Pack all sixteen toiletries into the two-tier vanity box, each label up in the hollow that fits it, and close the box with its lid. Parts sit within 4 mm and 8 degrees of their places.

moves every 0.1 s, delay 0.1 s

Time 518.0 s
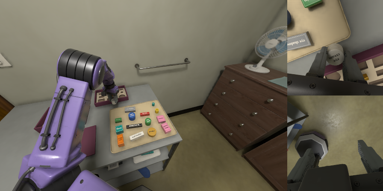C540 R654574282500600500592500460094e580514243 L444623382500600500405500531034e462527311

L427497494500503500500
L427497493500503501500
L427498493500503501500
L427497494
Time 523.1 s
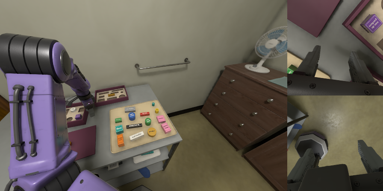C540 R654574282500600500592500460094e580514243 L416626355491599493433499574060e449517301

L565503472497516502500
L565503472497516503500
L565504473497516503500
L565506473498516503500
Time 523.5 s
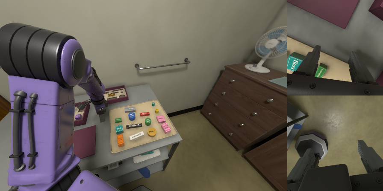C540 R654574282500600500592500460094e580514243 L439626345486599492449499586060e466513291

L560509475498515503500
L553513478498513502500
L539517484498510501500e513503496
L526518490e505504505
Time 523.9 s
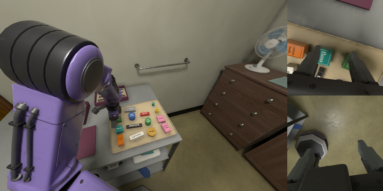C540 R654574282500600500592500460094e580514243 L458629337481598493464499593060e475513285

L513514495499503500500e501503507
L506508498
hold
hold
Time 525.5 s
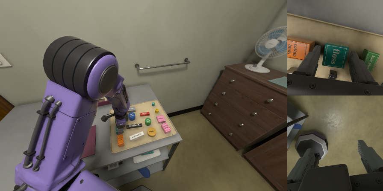C540 R654574282500600500592500460094e580514243 L463641335480598493468500595060e477518292

hold
hold
hold
L500498500
L500489500
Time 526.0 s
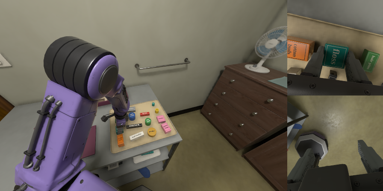C540 R654574282500600500592500460094e580514243 L463641335480598493468500595045e477518292

L499478500
L495464502
L488456505500501500500
L473459514
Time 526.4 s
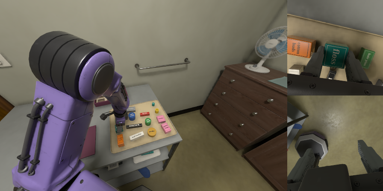C540 R654574282500600500592500460094e580514243 L462636335480598493468500595045e476515288

L458469522500502500500e477491499
L445481529e474497514
L439489532500502500500e472502521
L437494532e469505526
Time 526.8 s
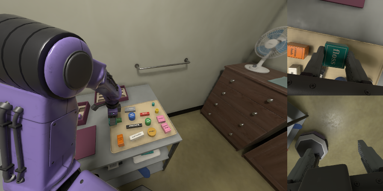C540 R654574282500600500592500460094e580514243 L451624341481598494470500595045e468511286

L437496532500502501500
L437497532
L436497533501502501500
L436497533501502501500
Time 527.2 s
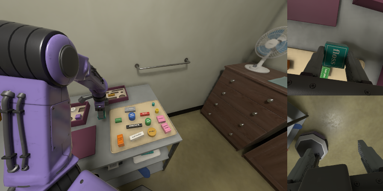C540 R654574282500600500592500460094e580514243 L432622351481598493471501596045e457513294

L436497533
L437497533501502501500
L437497532
L437498533501502501500
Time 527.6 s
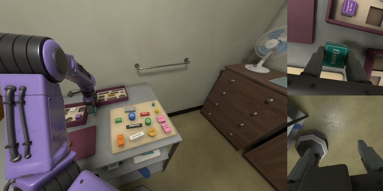C540 R654574282500600500592500460094e580514243 L409621363480598494473500596045e442519304

L437500532500502501500
L441504530
L448508527501502500500
L462513520
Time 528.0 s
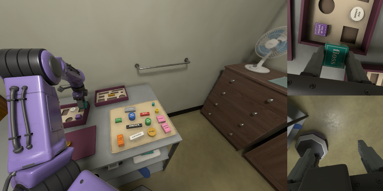C540 R654574282500600500592500460094e580514243 L389621373480598494475501597045e429528311

L475515514
L488512507
hold
hold
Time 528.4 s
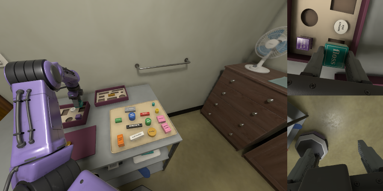C540 R654574282500600500592500460094e580514243 L381626378480598495476500597045e425534314

hold
hold
L501512500
L501523501
L501529500
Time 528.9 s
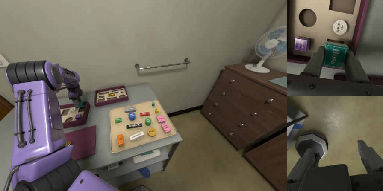C540 R654574282500600500592500460094e580514243 L381627378480598495476500597045e425534314

L500527500
L500520500
L500514500
hold
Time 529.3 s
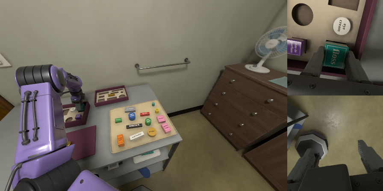C540 R654574282500600500592500460094e580514243 L381636378480598495476500597045e424539317

hold
L500501500
hold
hold
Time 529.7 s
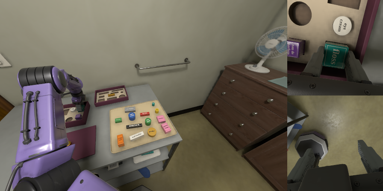C540 R654574282500600500592500460094e580514243 L381638378480598495476500597045e424539317

hold
L500505500e504503504
L500509500500500500511e504505505
L500509500e503505504
Le501503502
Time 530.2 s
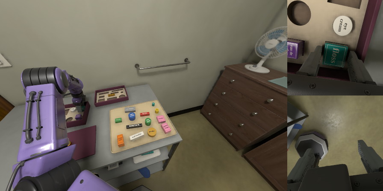C540 R654574282500600500592500460094e580514243 L381640378480598495476500597056e425541318

hold
L500499499
L500490499
L501478500
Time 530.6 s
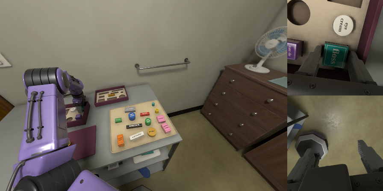C540 R654574282500600500592500460094e580514243 L381640378480598495476500597056e425540318

L502462500
L506452499
L523455496500502500500
L542466492499503500508
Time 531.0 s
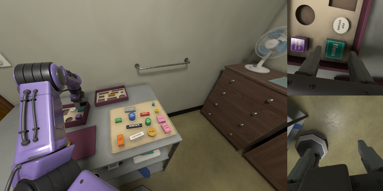C540 R654574282500600500592500460094e580514243 L382628378480598496476499597056e426535315

L559481490499504500500
L566492489499504501500
L569500488500504500500
L570504488500504500500
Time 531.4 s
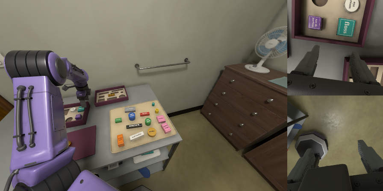C540 R654574282500600500592500460094e580514243 L402622374479598496481500598064e439524309

L570505488500504500500
L570505488499504500500
L570505488499504499500
L570505487499504499500
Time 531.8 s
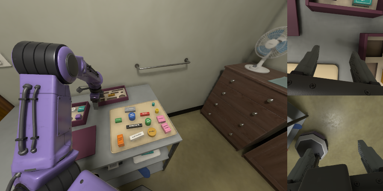C540 R654574282500600500592500460094e580514243 L422623371479598497485499599064e448521307

L570505487500505499500e538496489
L570505488500505499500
L570505488500504500500
L570505488500504500500
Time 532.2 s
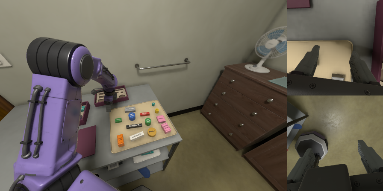C540 R654574282500600500592500460094e580514243 L445625367479598498490499600064e460519303

L570507488499504500500
L568509488499504499500
L563512489500504499500
L555515490500504499500
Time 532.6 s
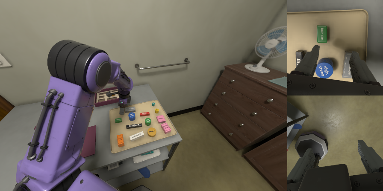C540 R654574282500600500592500460094e580514243 L468627363479598499494500600064e471520300

L540517493
L526518496
L512514498
L505508499
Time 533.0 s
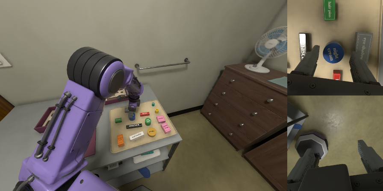C540 R654574282500600500592500460094e580514243 L481633361479598500497500600064e479524300

hold
hold
hold
hold
L499506500
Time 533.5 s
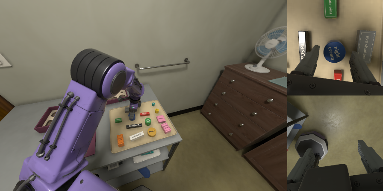C540 R654574282500600500592500460094e580514243 L481634361479598500498500600064e479524300

L499513499
L499518499
L499518499
L500513500
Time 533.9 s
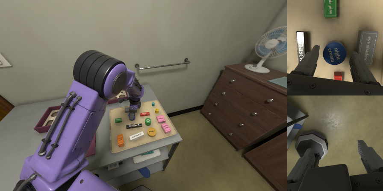C540 R654574282500600500592500460094e580514243 L481637361479598500497500600064e480525301

L500508500
L500504500
hold
hold
